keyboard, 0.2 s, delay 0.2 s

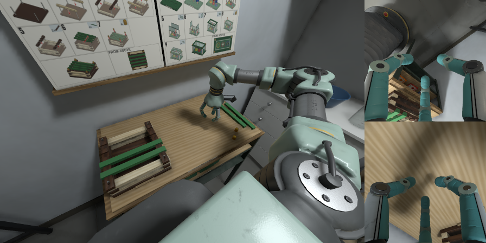R 154 486 515, 1 100 2, -59 2 -81, 41, tips 0 -28 146, 24 14 147, -25 14 147. L -487 416 -80, 0 100 0, -95 0 -30, 49, tips 0 33 147, 28 -17 146, -28 -16 147. Base. Head -34 46. Camera 713, 0 72 70, 100 0 0

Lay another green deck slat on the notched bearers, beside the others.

R> d38 f8 w25 e7 x1 L> x1
